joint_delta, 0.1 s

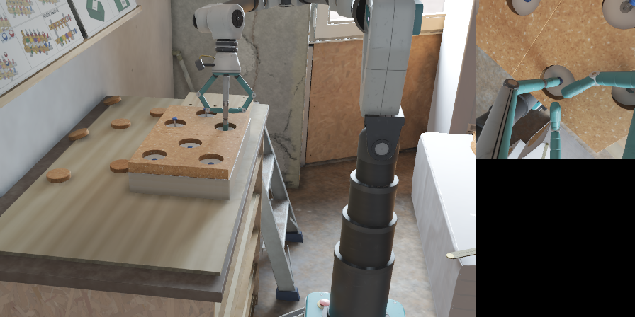R joints 86 54 -95 116 -87 70 -38, 399 -87 85, -4 28 -96, 14 -95 -28, 9, tips 0 2 197, 13 8 146, -14 7 146. Torso joints 382. Base. Camera 170 1370 690, 12 -90 -43, -99 -14 1

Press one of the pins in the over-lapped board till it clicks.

R491496491493487496500501t500501503i500500500m500500500 T499 B500500500
